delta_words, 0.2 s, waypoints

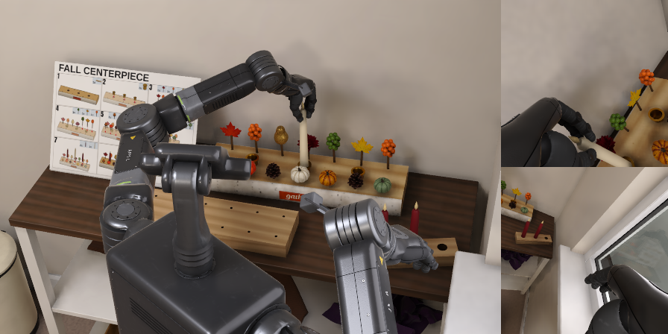R 162 987 908, 0 100 0, 72 0 69, 96, tips 15 -12 123, 21 106 124, 4 106 125, -13 107 122, -28 104 102. L 60 1212 1672, 5 100 6, -64 8 -76, 8, tips 15 -35 124, 24 -56 126, 6 -60 125, -10 -43 56, -22 -42 51. Base. Camera 1446, -4 63 77, 100 6 0

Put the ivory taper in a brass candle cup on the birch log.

R right 0t500500500i500500500r500500500 L down 6 tipaway 0 close 8t502485495i498508497m500507497r500500500l500500500 B500500500
